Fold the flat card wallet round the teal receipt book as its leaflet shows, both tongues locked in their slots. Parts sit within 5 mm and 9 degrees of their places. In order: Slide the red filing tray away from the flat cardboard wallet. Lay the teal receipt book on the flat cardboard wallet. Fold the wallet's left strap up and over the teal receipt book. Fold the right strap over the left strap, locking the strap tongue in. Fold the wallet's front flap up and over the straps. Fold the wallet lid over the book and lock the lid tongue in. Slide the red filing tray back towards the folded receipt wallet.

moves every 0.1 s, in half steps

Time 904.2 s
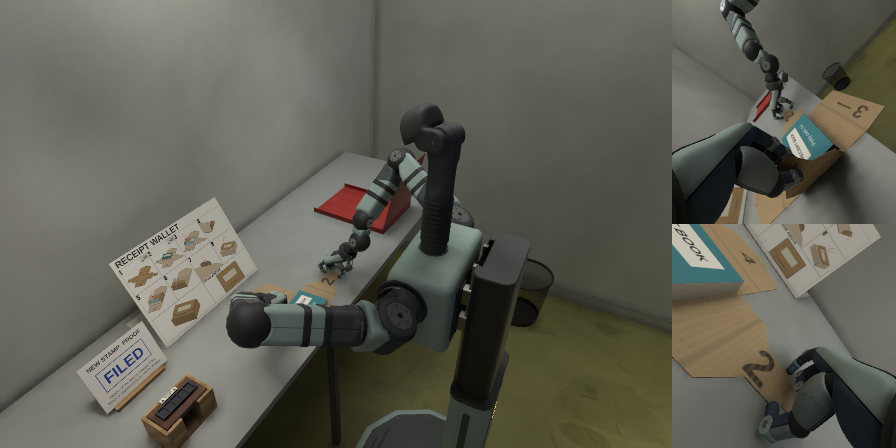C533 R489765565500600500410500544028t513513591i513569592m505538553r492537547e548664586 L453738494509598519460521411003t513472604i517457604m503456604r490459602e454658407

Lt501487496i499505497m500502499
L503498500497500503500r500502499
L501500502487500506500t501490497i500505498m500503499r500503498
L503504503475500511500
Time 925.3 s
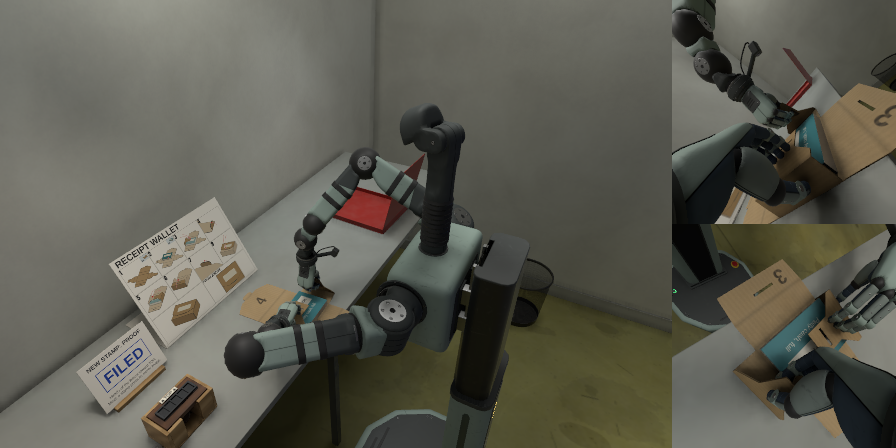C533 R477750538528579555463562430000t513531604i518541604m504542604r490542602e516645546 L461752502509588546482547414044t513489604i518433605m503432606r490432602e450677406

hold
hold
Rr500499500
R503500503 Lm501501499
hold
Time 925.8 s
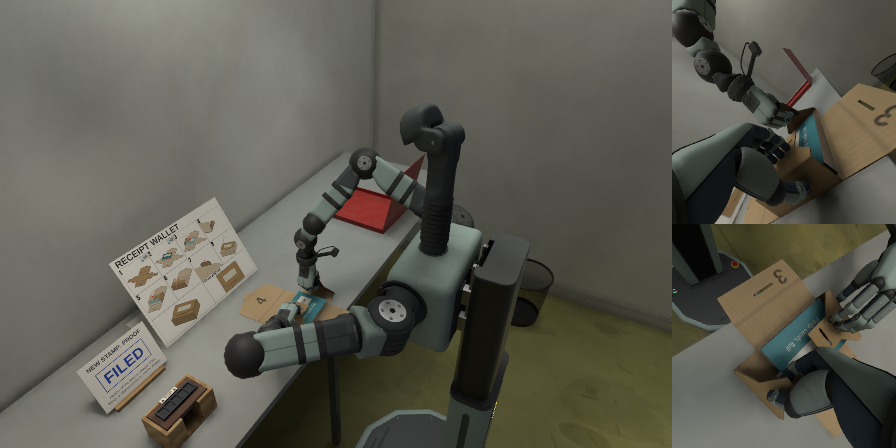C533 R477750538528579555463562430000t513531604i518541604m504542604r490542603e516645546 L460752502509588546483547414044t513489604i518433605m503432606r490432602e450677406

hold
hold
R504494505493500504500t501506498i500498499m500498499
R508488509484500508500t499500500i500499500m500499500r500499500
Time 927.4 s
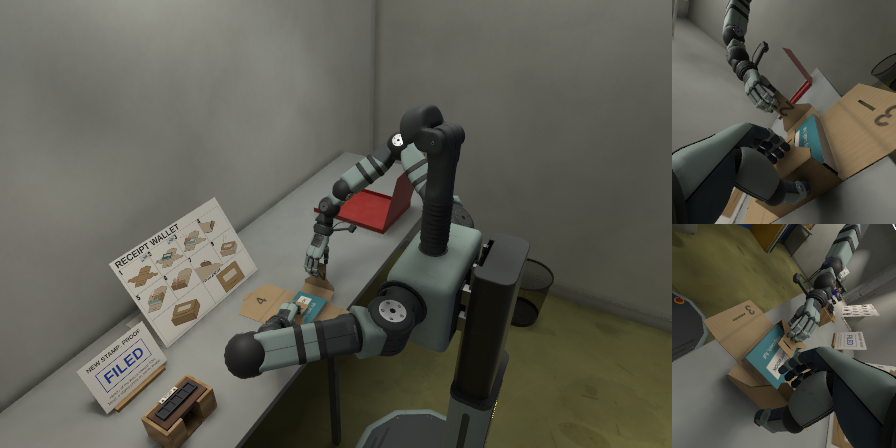C533 R481736544502600504449505414055t513504604i518572605m503572605r489571603e546646577 L461752502509588546483547414044t513489604i518433605m503432605r490432602e450677405

R509458508471508519500t500489500i500511500m500511500r500513499 Lm501500500
R511462509471508519500t500494500
R515474518471510519500t500498500
R521488532470510520500t500501500m500501500r500501500
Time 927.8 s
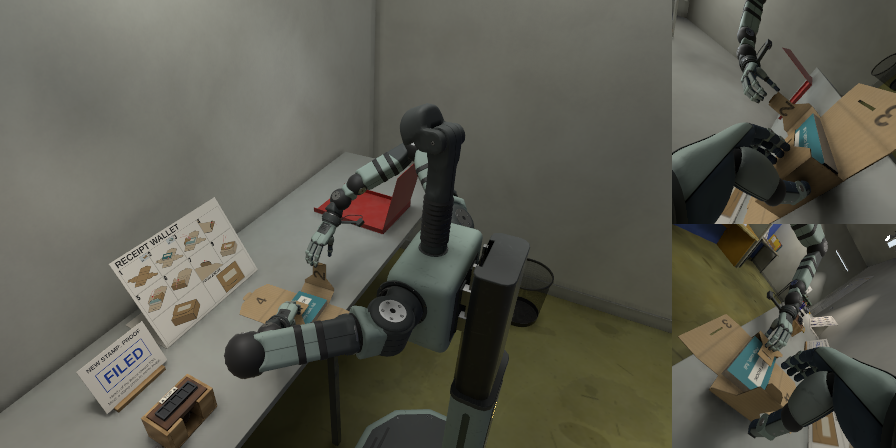C533 R482729546487598484444479419072t513497604i518581605m503581605r489581602e561652585 L460752502509588546483547414044t513489604i518433605m504431605r490432602e450677405

R526498543470510520500 Lm500501500
R528506549473512520500 Lm500501501
R529508547474512519500
R525508539477510516500
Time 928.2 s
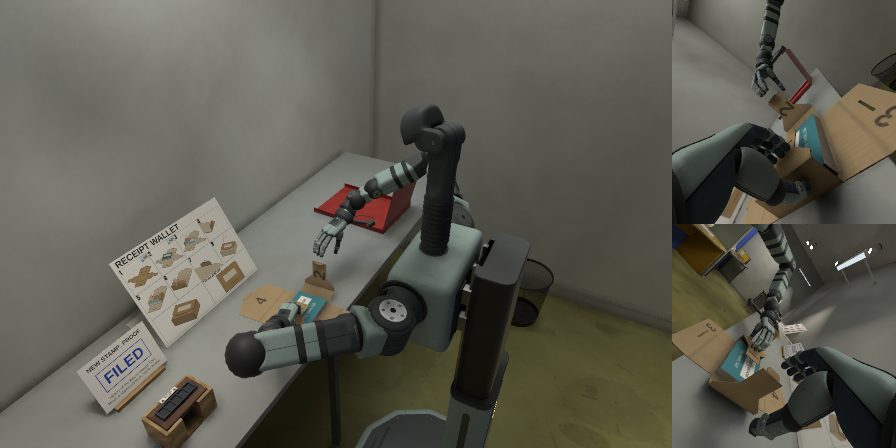C533 R487730556471590466443456431071t513498604i518581605m503581605r489581602e576664591 L461752502509588546482547414044t513489604i518433605m504432606r490432602e450677405

R516506528486506512500 Lm500501500
R509504514494502505500
hold
R502498499
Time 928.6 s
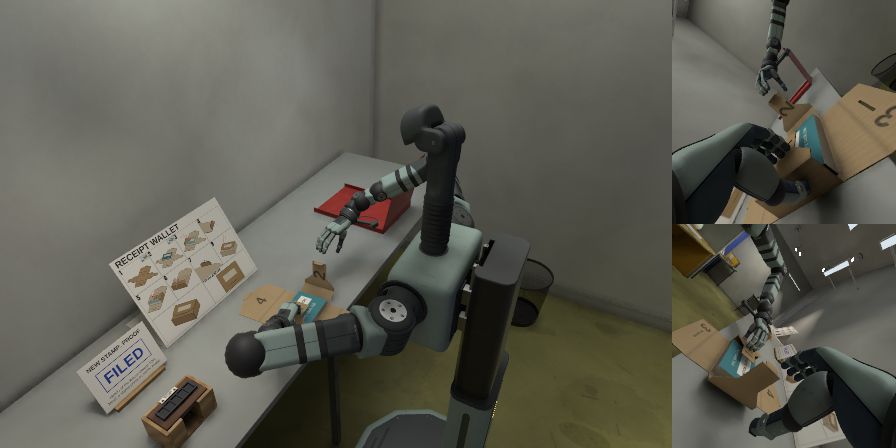C533 R489731559467587462444450434071t513498604i518581605m503581605r489581602e580669592 L461752502509588546482547414044t513489604i518433605m504432606r490432602e450677405

Lm499501499
hold
hold
hold
R500498497
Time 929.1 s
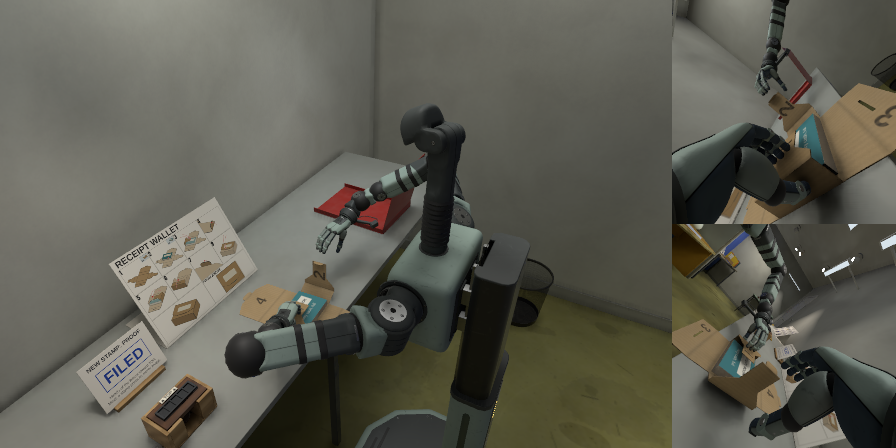C533 R489731559467587462444450434071t513498604i518581605m503581605r489581602e580669592 L461752502509588546482547414043t513489604i518433605m503433605r490432602e450677405

R499498496
hold
Lm501500500
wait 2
R511532488492500506500
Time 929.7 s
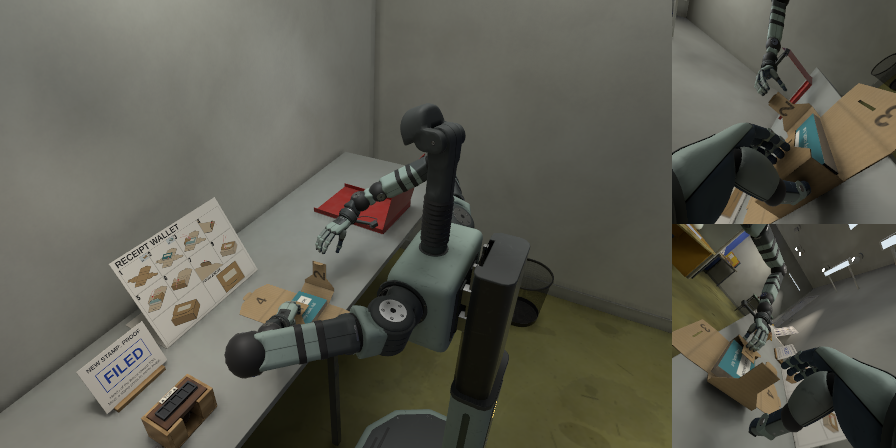C533 R488731558467587462444450434071t513498604i518581605m503581605r489581602e580668592 L461752502509588546482547414043t513489604i518433605m504433605r490432602e450677405

R518566477486500512500
R513584481488500510500
R501582486494500508500
R491570476495500507500
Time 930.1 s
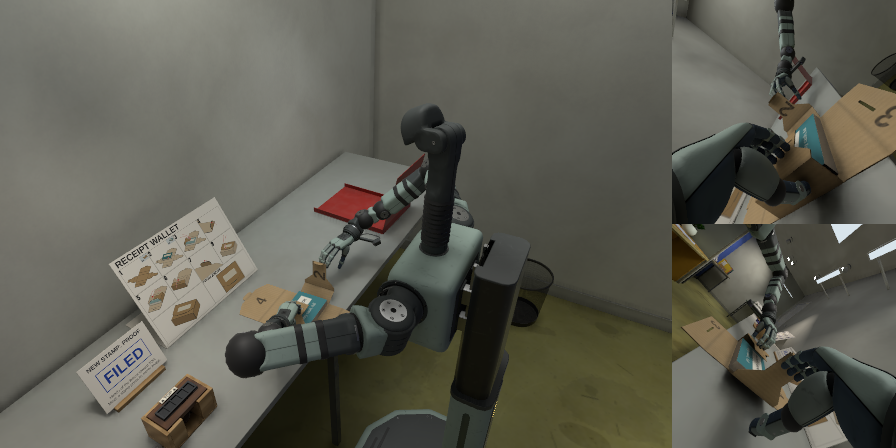C533 R490746554462581455447441439071t513498604i518581605m503581605r489581602e574678593 L461752502509588546483547414044t513489604i518433605m504433605r490432602e450677405

R484550462495500507500
R476524447494500505500e466534500 L500500497
R473504439495502504500e469522497
R474496438495502504500 Lm499500501
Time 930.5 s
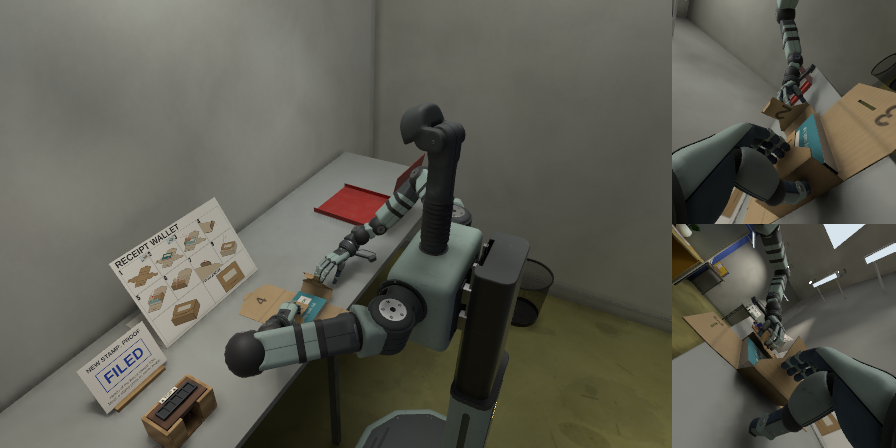C533 R485753544458577452450437441071t513498604i518581605m503581605r489581602e567685593 L460752502509588546482547414044t513489604i518433605m504432605r490432602e450677406

R474494441
R475490445503500497500
R476488452511500491500
R482488460514500488500
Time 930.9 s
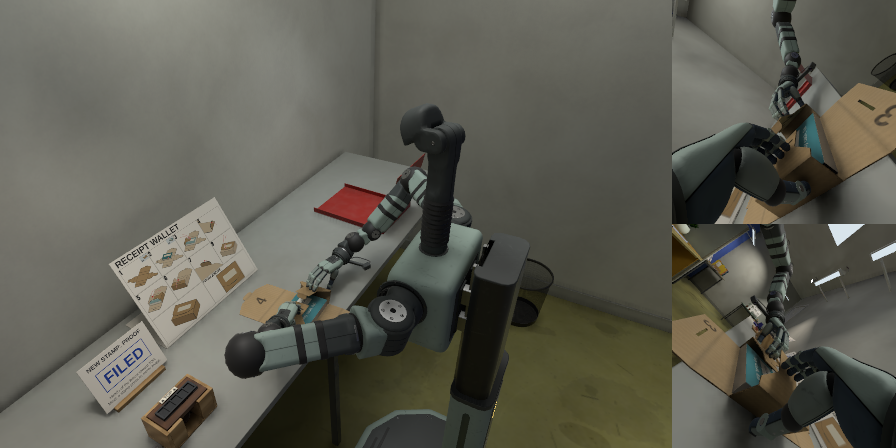C533 R479751533460579454448439440071t513498604i518581605m503581605r489581602e559684592 L460752502509588546482547414044t513489604i518433605m503432606r490432602e450677405

R487490466515500487500
R492494478512500490500 Lm500500499
R497496490
R499498496503500497500
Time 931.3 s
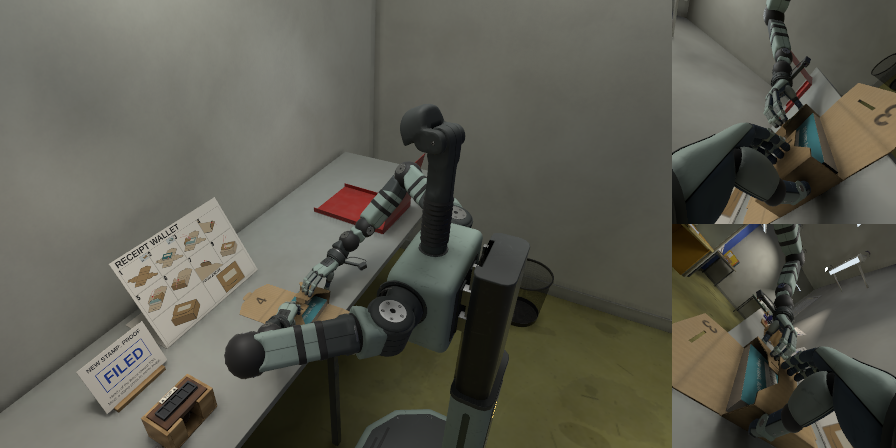C533 R477750528466585460444448436072t512497604i518581605m503581605r489581602e555679590 L460752502509588546483547414044t513489604i518433605m503432605r490432602e450677405

R502498499t500502500
R502498499501500502500 Lm501501500
hold
Rt500502501
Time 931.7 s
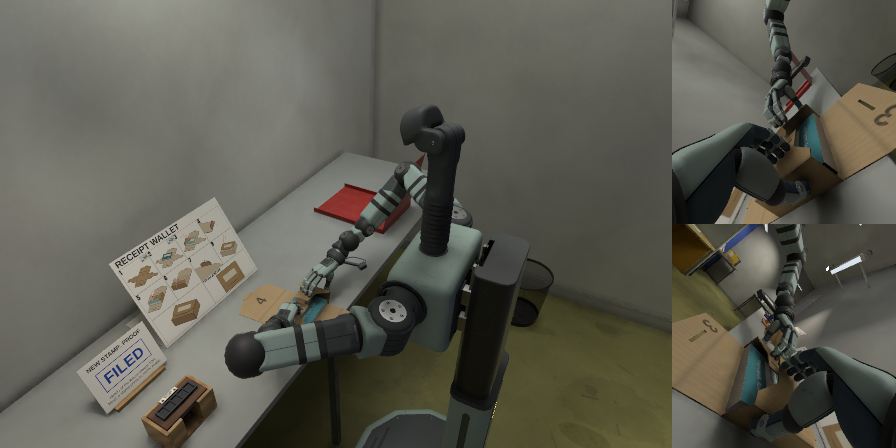C533 R477750528466586461444448435072t512497604i518581605m503581605r489581602e554678590 L460752502509588546483547414044t513489604i518433605m504432605r490432602e450677405

R502500499
R500504497502500499500
R498508494503500497500
R498508494t501502500
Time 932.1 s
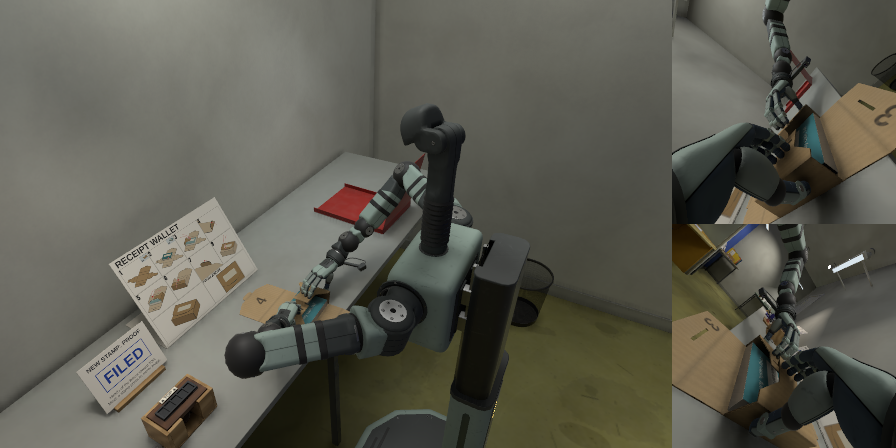C533 R477751528467586462444450434071t512497605i518581605m503581605r489581602e553679590 L460752502509588546483547414044t513489604i518433605m504432605r490432602e450677405

R499506496
R502502496502500499500i500499500 Lm499500500
R502500496503500497500
R501500494506500495500
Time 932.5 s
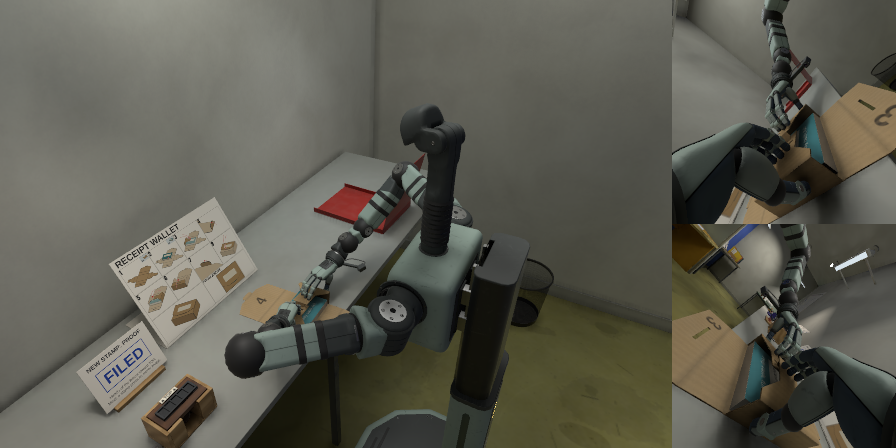C533 R477752527468588464443452434071t512498604i518581605m503581605r489581602e552678590 L460752502509588546483547414044t513489604i518433605m503433605r490432602e450677405

R501498494506500495500
R499498493506500495500i500499501
R498496494506500495500
R498494494508500494500
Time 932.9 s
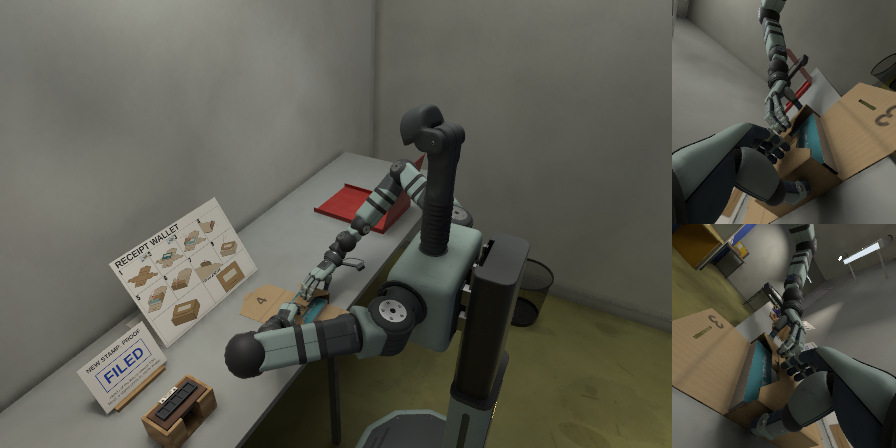C533 R476752526472590468441457431071t513497604i518581606m503581605r489581602e550676589 L460752502509588546482547414044t513489604i518433605m503433605r490432602e450677405

R499494493508500494500
R499498493t501502501
R500502497
R502506499t501503501
